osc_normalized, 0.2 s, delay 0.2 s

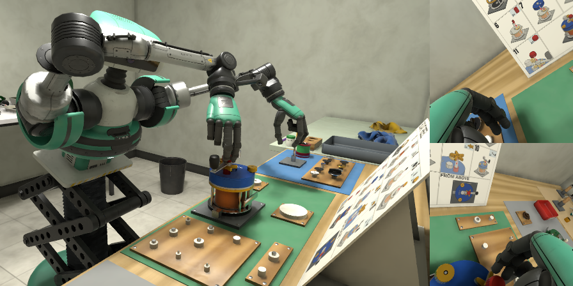R 591 -59 148, -1 0 -100, 62 -79 -1, 24, tips 14 26 124, 24 65 125, 5 66 125, -9 40 60, -21 40 54. L 637 235 131, 0 0 -100, -100 -9 0, 29, tips 15 -24 124, 24 -69 125, 6 -69 125, -10 -40 66, -22 -40 59. Base. Camera 923 -683 356, -49 83 -25, 85 52 5

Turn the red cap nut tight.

[-0.002, 0.005, 0.001, 0.006, -0.005, 0.699, 0.48, -0.001, -0.008, 0.000, 0.000, 0.000, 0.000, 0.000, 0.000, 0.000, 0.000, 0.000, 0.013, 0.000, 0.000, 0.000, 0.000, 0.000, 0.000, 0.000, 0.000, 0.000, 0.39, 0.000, 0.000, 0.000, 0.000, 0.000, 0.000, 0.000, 0.000, 0.000, 0.000, 0.000, 0.000, 0.000, 0.000, 0.000, 0.000, 0.000, 0.000]
